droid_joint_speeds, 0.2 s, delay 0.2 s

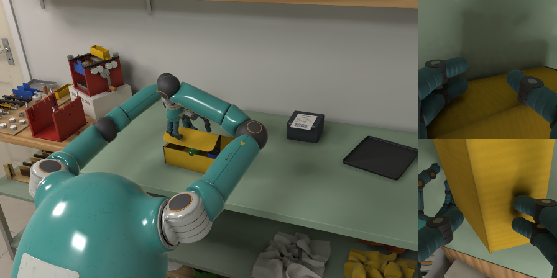R joints 129 42 -56 100 -103 99 89, 542 34 167, 48 16 -86, -88 13 -46, 47, tips 0 -32 145, 12 33 147, -12 31 146. L joints 113 37 -41 45 -91 88 -60, 707 48 60, 10 -54 -84, -5 -84 53, 37, tips 0 27 145, 12 -26 147, -12 -26 147. Torso joints 328. Base. Camera -698 -751 942, 76 42 -49, 45 -89 -7

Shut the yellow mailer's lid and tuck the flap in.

[-0.16, -0.01, -0.07, -0.04, -0.10, -0.13, -0.06, 0.64, 0.000, 0.000, 0.000, 0.000, -0.009, 0.000, 0.000, 0.000, 0.000, 0.00, 0.00, 0.00, 0.00, 0.00, 0.00, 0.00, 0.71, 0.000, 0.000, 0.000, 0.000, 0.000, 0.000, 0.000, 0.000, 0.000, 0.000, 0.000, 0.000, 0.00]
